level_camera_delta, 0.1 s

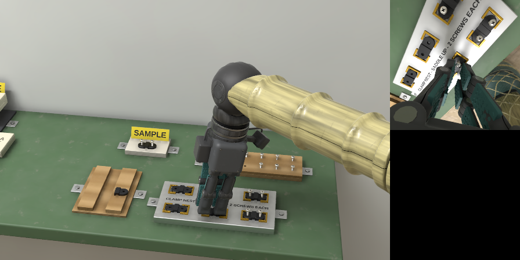R 33 687 836, -17 99 -3, 16 0 -99, 12. Camera 1533, 0 54 84, 100 0 0

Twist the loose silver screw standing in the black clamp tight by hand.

R502500493500449500500
